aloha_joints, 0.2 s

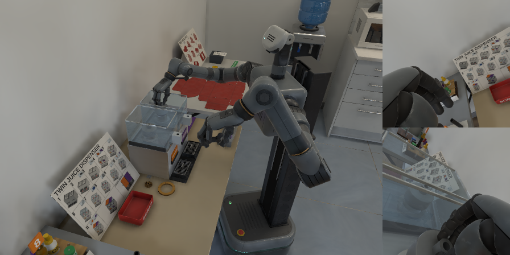R joints 18 60 -6 122 68 -69 6, 572 -245 306, 14 11 -98, 82 55 17, 15, tips 16 30 123, 25 60 125, 6 62 124, -14 42 56. L joints 17 82 38 113 92 -102 16, 450 431 556, 9 -2 -100, -98 17 -9, 34, tips 16 -21 123, 26 -72 125, 6 -72 124, -13 -40 67. Torso joints 641. Base. Camera 644 1095 1115, -14 -79 -59, -99 17 1
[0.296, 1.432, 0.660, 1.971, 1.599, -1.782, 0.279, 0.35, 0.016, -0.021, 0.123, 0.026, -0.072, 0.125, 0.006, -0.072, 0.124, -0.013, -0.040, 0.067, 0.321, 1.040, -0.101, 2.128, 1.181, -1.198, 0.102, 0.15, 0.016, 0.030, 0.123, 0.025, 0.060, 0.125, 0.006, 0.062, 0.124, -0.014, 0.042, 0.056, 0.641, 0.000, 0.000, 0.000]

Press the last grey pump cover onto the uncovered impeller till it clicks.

[0.296, 1.432, 0.660, 1.971, 1.598, -1.782, 0.279, 0.35, 0.016, -0.021, 0.123, 0.026, -0.072, 0.124, 0.006, -0.072, 0.124, -0.013, -0.040, 0.066, 0.300, 1.029, -0.115, 2.125, 1.159, -1.175, 0.092, 0.00, 0.019, 0.047, 0.118, 0.024, 0.050, 0.121, 0.006, 0.055, 0.121, -0.013, 0.042, 0.057, 0.641, 0.000, 0.000, 0.000]
